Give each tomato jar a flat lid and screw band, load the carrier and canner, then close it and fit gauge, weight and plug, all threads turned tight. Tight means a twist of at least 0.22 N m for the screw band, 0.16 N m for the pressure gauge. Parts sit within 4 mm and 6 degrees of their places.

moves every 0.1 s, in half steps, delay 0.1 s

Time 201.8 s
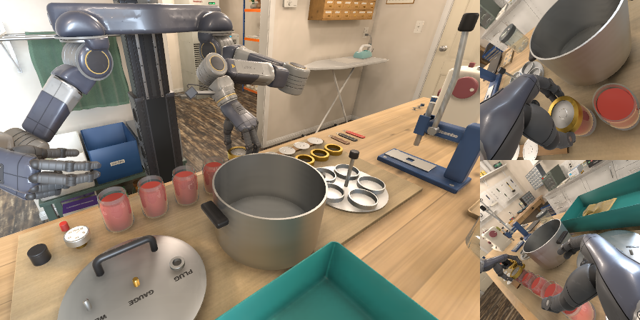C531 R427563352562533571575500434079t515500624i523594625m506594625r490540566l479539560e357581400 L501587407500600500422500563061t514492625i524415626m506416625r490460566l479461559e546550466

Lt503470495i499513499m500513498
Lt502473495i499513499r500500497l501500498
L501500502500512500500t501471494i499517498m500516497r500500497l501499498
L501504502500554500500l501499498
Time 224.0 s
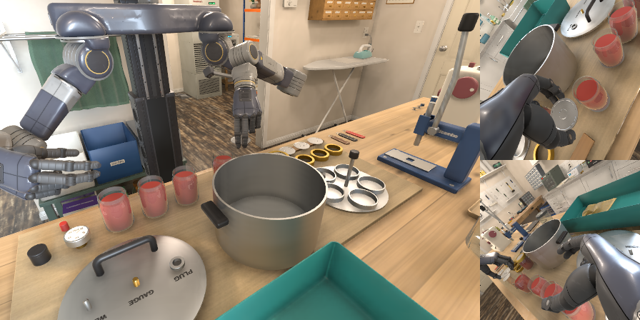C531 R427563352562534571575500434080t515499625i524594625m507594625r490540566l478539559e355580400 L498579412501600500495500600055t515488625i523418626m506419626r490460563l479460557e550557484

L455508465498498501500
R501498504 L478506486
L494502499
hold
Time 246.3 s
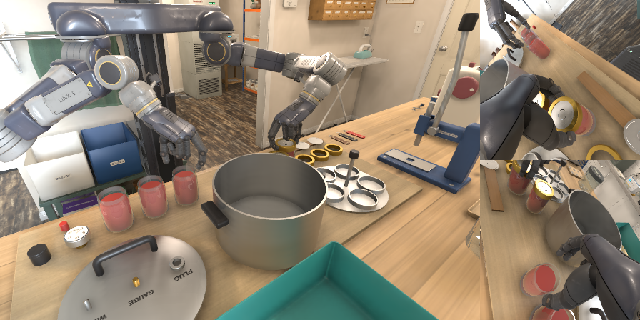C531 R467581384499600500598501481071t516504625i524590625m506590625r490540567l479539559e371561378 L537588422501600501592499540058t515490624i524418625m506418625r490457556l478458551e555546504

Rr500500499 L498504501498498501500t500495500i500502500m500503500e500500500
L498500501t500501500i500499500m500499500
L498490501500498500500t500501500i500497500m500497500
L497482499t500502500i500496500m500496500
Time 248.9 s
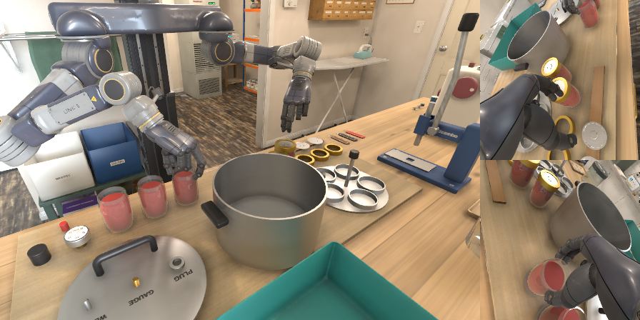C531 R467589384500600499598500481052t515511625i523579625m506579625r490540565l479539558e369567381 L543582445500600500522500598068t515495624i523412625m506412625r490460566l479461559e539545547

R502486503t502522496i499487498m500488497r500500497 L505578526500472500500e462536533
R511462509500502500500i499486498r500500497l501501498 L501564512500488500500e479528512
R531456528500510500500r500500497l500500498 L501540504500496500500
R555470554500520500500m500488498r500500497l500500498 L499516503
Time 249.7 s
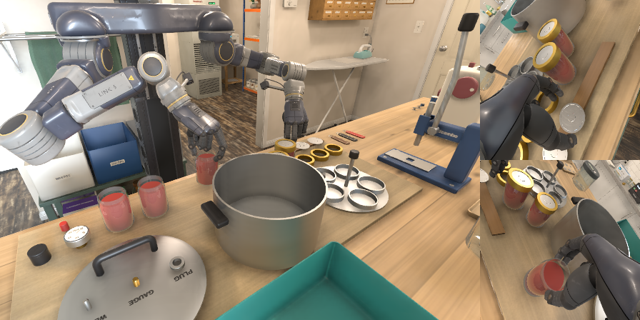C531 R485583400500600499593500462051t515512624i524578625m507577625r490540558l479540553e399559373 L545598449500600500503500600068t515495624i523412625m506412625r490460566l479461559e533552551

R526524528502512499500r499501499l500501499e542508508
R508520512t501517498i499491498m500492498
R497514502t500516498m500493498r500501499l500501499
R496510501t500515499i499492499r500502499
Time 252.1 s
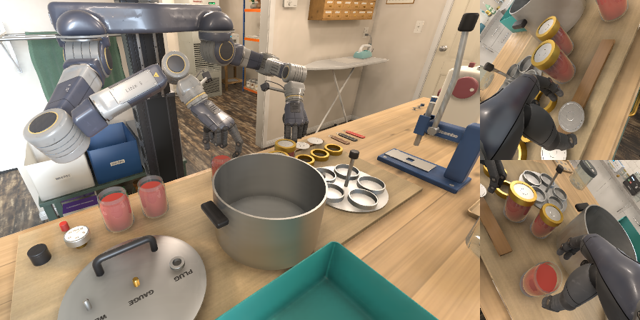C531 R489580404502600502590499457078t515500625i524593626m506594625r490540566l479539560e403559373 L545602449500600501503499600068t515495624i523412625m506412625r490460566l479461559e533554551

R419464436528506469500e349554526 L497528499t500496500i500504500m500504500
R403474423534506465500 L496520501t500490500i500510500m500505500
R402476421537506466500 L496512501t500496500i500505500m500505500
R406480421540506466500 L498508501t500496500i500505500m500505500
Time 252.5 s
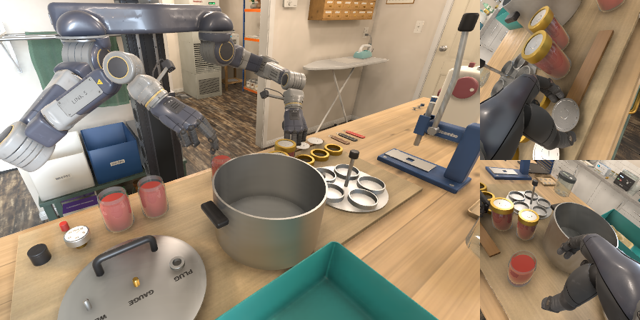C531 R471573389526593525587489451079t515500625i524594626m506594625r490540566l479539560e370574385 L545607449501600501503499600057t515489625i523418625m506416625r490460566l479461559e532556551

R409482421541508468500 Lt500501500i501500500m500505500
R410482423542508472500e455536569 Lt500499500i500501500m500501500
R408484424544506476500e469518544 Lt500498500m500499500r500500499l500500499
R407484422545504477500e479506523 Lt500496500i499502500m500499500r500500498l500500498
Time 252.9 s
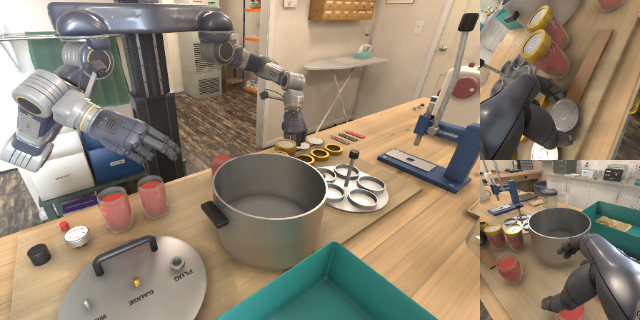C531 R451569373548573549580487442079t515500625i524594626m506594625r490540566l479539560e359584402 L545607449501600500503500600056t515489625i524418625m506419625r490460566l479461559e532556551

R408484424545506477500e486498507 L498496501r500500497
R413484428544506480500e488488496 L498468501m500501500
R421484435542504484500 L494436499t500498500i500502500m500502500l500500499
R437488448534504489500 L483410489e528450491
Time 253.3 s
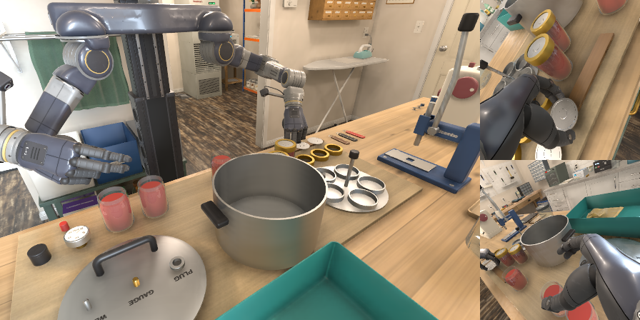C531 R433564357559544567576495436079t515500625i524594626m506594625r490540566l479539560e356582402 L545600449501600501503499600055t515488625i523419625m506418625r490460563l479460557e533553551

R455492465524504493500 L467398476500498500500e539442479
R476496482512502497500 L453404462e547442466
L439420452500498500500
L425452442500496500500
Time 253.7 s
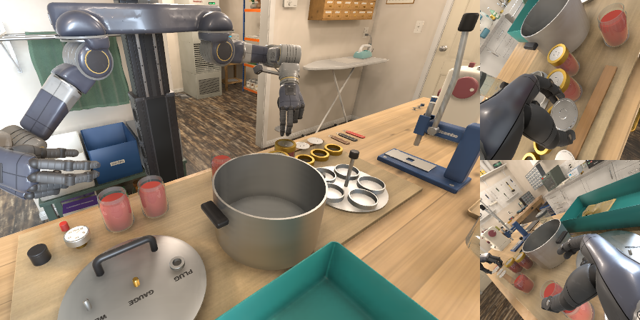C531 R427563352562534570575499434079t515500625i524594626m506594625r490540566l479539560e356580400 L533579439501600501501499600055t515488625i524419625m506418625r490460563l478460557e543541543

L414480432498494501500
L409496428498494501500e553470385
L408502427500494500500e548470367
Re500502500 L408504427498494501500e536478356
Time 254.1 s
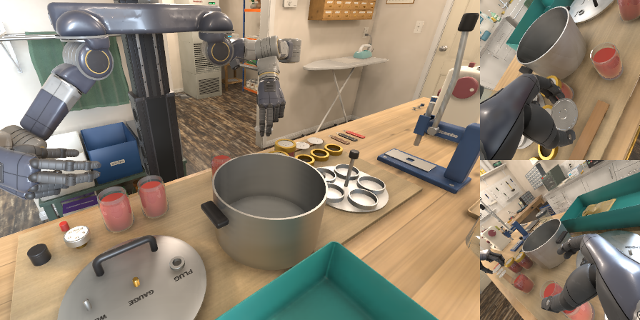C531 R427563352562535570575500434079t515500625i524594626m506594625r490540566l479539560e355580400 L516578425501600501498499600055t515488625i524419625m506418625r490460563l478460557e554534519

L408504427498494501500
L410502430
R499498503 L416504436497496499500
L433508451497496499500e481494392
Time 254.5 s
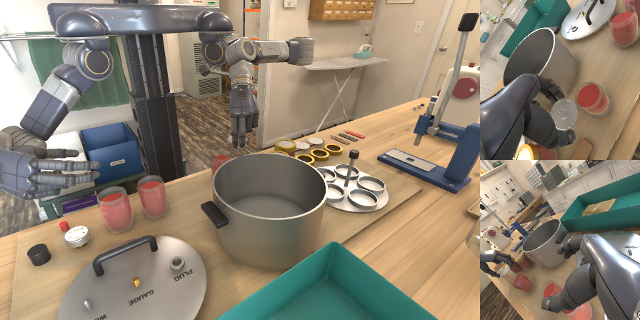C531 R427563352562535570575500434079t515500625i524594626m506594625r490540566l479539560e355580400 L496579410501600501494499600055t515488625i524419625m506418625r490460563l478460557e555532486

L453508466
L477504484498498501500
L494502499
L501500504
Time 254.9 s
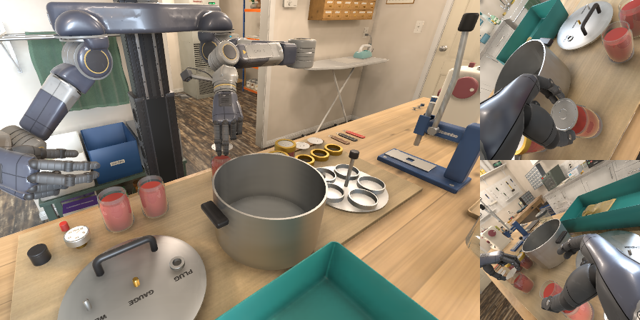C531 R427563352562535570575500434079t515500625i524594626m506594625r490540566l479539560e356580400 L490580404501600500492500600055t515488625i524419625m506418625r490460563l478460557e553531476

hold
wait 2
R502498503
R503498505
hold
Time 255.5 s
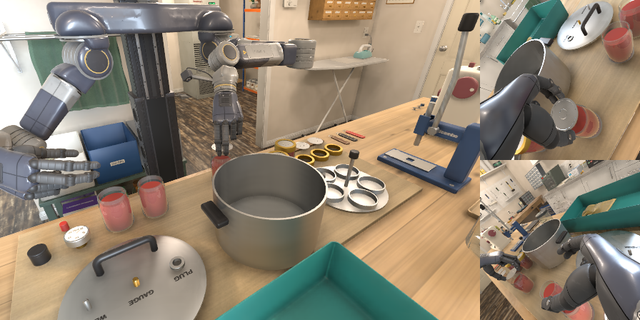C531 R427563352562535570575500434079t515500625i524594626m506594625r490540566l479539560e356580400 L490580405500600500493500600055t515488625i524419625m506418625r490460563l478460557e553531477

hold
hold
L496514508
L493528512
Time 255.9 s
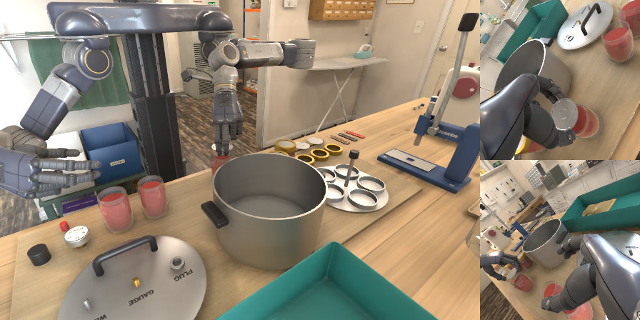C531 R427563352562535570575500434079t515500625i524594626m506594625r490540566l479539560e356580400 L489582405500600500493500600055t515488625i524419625m506418625r490460563l478460557e553532477

L494530509
L498522504m500501500
Lt500499500i500501500m500501500
L501500502500498500500t500501500i500499500m500499500
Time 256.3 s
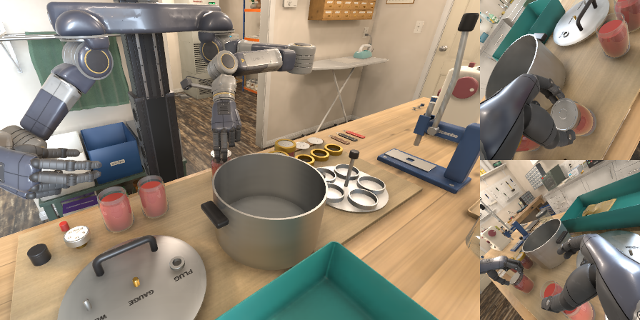C531 R427563352562535570575500434079t515500625i524594626m506594625r490540566l479539560e356580400 L489587406500600500493500600055t515489625i524419625m506418625r490460563l478460557e553535477

L502488503t500502500i500497500m500498500
L503476505t500501500i500499500m500499500e502482503
L517462511500502500500t500502500i500499500m500498500e508472519
L538454518500504500500t500508500i500492500m500492500r500500501l500500501
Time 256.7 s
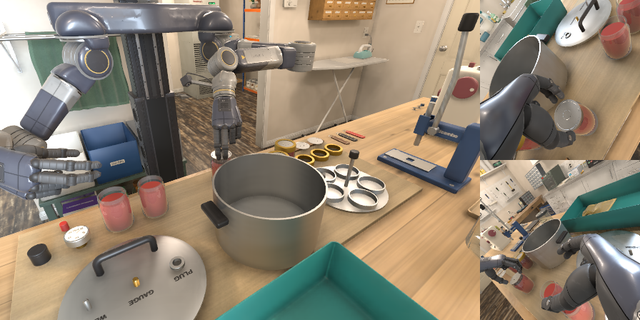C531 R427563352562535570575500434079t515500625i524594626m506594625r490540566l479539560e356580400 L490582406501600500492500600058t515490625i524417626m506417625r490460563l478460557e553532478

L570468530500508500500m500492500r500500502l500500502
L600488542501512502500
L613498547501514502500r500500502e507516640
L613498547500514500500l501500501e493518627
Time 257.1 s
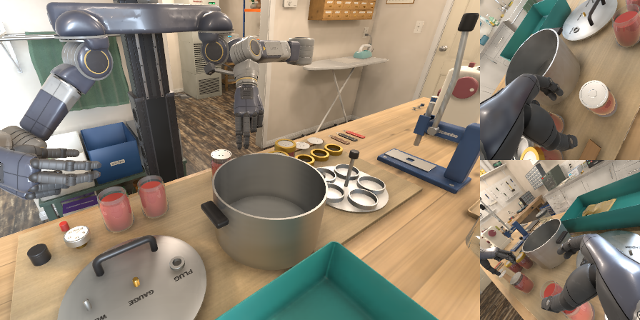C531 R427563353562535570575500434079t515500625i524594626m506594625r490540566l479539560e356580400 L510578414500600501500499600073t515497625i524409626m506409625r490460565l478460559e557533504

L612498545500514500500e483522608
L609498545500514500500e478526589
L609500545500514500500e477526570
L609502545500514500500e479526552
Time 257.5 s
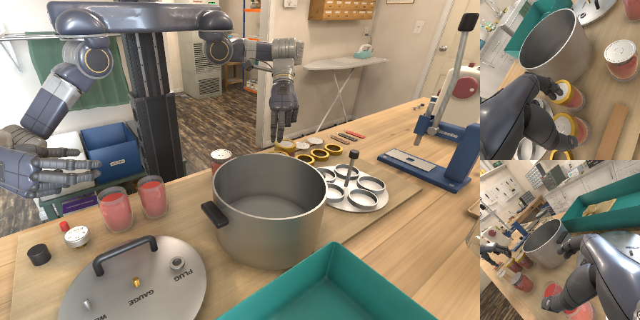C531 R427563353562535570575500434079t515500625i524594626m506594625r490540566l479539560e356580400 L534577423500600500510500600074t515498625i524409626m506409625r490460566l479461559e552538525

L608510543502514499500e484524537
L600528542502514499500e487528523
L568560529e486544514
L532588515499504498500e486550507
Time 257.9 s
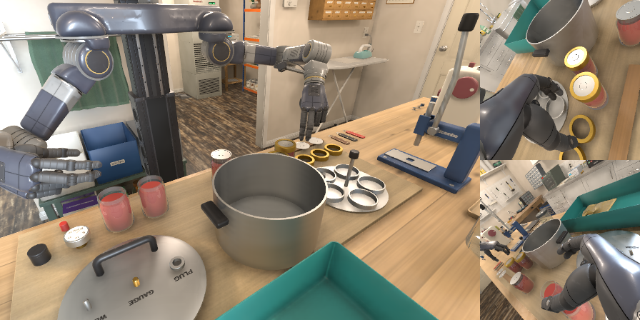C531 R428563353562535570575500434079t515500625i524594626m506594625r490540566l479539560e356580400 L555584431499600500518500598074t515498625i524409626m506409625r490460566l479461559e549546531

L511584505
L501560502501502497500
L497530502
hold
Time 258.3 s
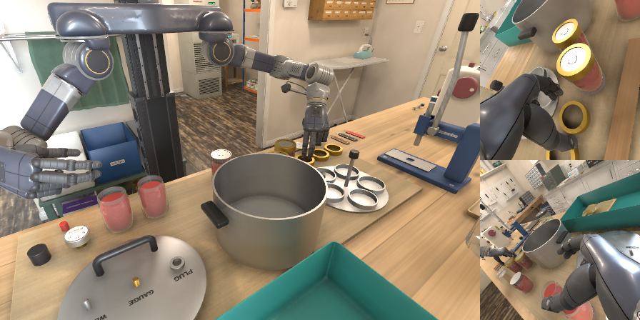C531 R427563353562535570575500434079t515500625i524594626m506594625r490540566l479539560e356580400 L557598432500600500519500598074t515498625i524409626m506409625r490460566l479461559e546553532

L498498501500500500500
hold
L500500500
L500514500
L500528500
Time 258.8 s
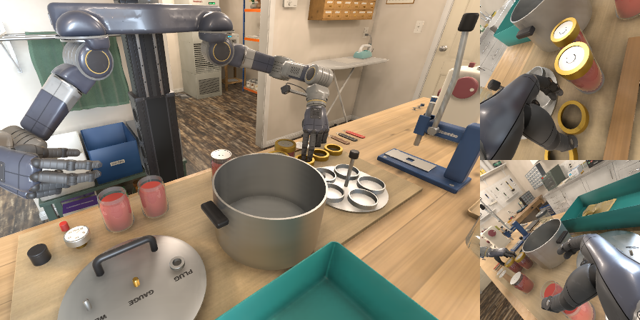C531 R427563353562535570575500434079t515500625i524594626m506594625r490540566l479539560e356580400 L557599432500600500519500598074t515498625i524409626m506409625r490460566l479461559e546554531

L500530500
L500528500t500497500i500504500m500504500
L499522503t500489500i500511500m500512500
L499514503i500511500m500512500e498502501
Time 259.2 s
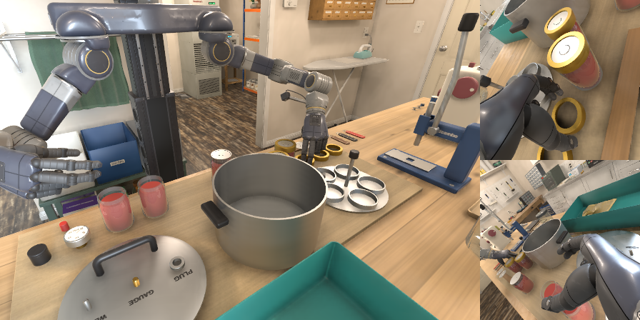C531 R427563353562535570575500434079t515500625i524594626m506594625r490540566l479539560e356580400 L557605431500600500519500598070t515496625i524411626m506411625r490460566l479461559e545557531

L498506501t500490500i500510500m500506500
Lt500497500i500501500m500501500
Lt501488500i499503500m500504499r500500498l500500498
L499502503t502480498i499507499m500508498r500500497
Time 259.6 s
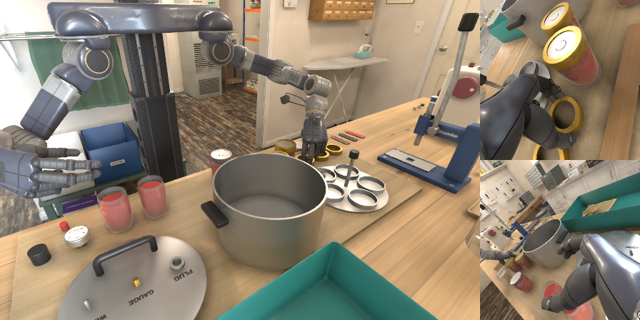C531 R427563353562535570575500434079t515500625i524594626m506594625r490540566l479539560e356580400 L557606431500600500519500598060t514492625i524417626m506418626r490460566l479461559e545557531

Lt502478498i499510499m500510498l501500497
L499496503t501478497i499512499m500511498r500500497
L498466501t501478497m500512498r500500497l501499498
L497428499l500500498
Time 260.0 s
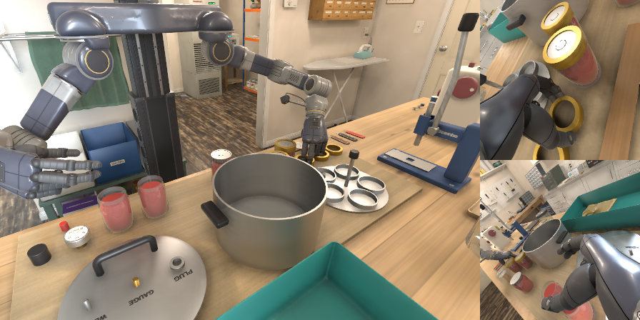C531 R427563353562535570575500434079t515500625i524594626m506594625r490540566l479539560e356580400 L557606431500600500519500598058t515490625i524417625m506418625r490460562l479460556e546556531

L493396500500498500500r500500497l500500498e519444499
L483382497500494500500e519436497
L457400486500484500500r500499497l500499498e517436493
L427432474500474500500
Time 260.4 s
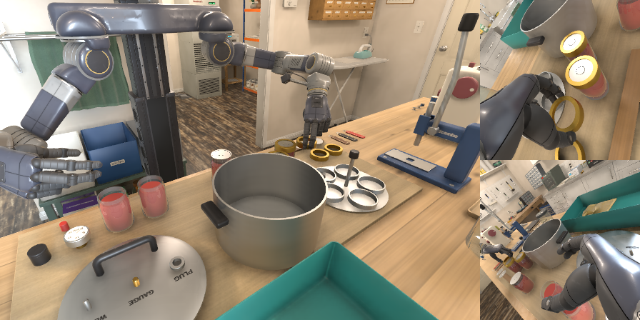C531 R427563353562535570575500434079t515500625i524594626m506594625r490540566l479539560e356580400 L554583430500600500516500599058t515491625i524417625m506418625r490460559l479460554e549543531

L405466465500464500500
L391488460498458501500r500499499l500499498
L386498458498458501500
L386498458498458501500e527458389
